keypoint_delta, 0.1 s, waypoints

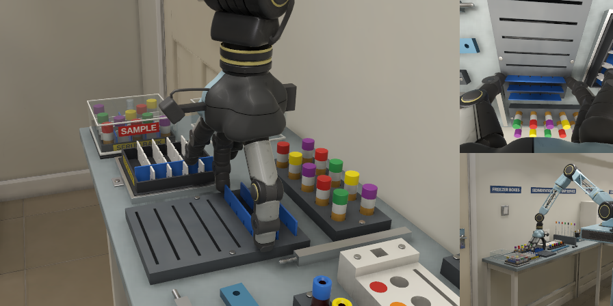R 19 330 588, -1 100 1, -35 -2 94, 120, tips 0 -74 176, 30 124 157, 0 69 178, -30 124 157. Camera 370, 1 41 91, 100 -1 0

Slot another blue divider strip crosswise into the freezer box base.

R499500501496500514505500484t500503501i500493506m500493501r500495504
